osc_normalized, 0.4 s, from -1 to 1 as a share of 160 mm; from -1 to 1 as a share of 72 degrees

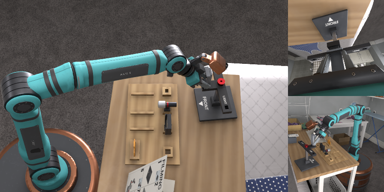R 814 132 204, 64 -1 -76, 2 100 0, 39. Camera 502 -669 1482, 4 51 -86, 99 -11 -2

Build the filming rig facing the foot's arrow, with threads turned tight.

[0.006, 0.001, -0.020, 0.000, 0.000, 0.000, 0.29]
